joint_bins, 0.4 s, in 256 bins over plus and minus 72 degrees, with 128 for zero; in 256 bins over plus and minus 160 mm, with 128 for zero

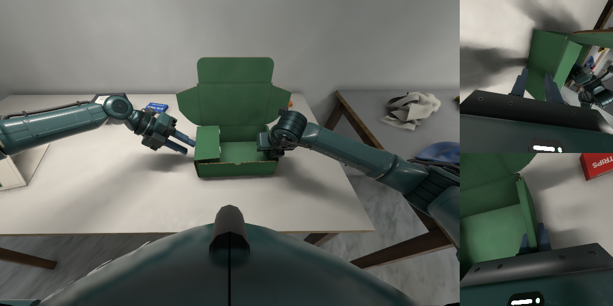R joints 54 36 -67 106 -140 82 -121, 517 -134 22, 46 4 -89, 5 -100 -1, 9. L joints 77 53 -92 94 122 -50 26, 489 135 69, 5 -72 -70, 5 -69 72, 33. Torso joints 328. Base. Head 0 49. Camera 106 0 473, 66 0 -75, 0 -100 0

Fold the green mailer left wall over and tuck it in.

128 128 128 128 128 128 128 0 136 121 123 131 117 128 145 111 128 128 128 128 128 128
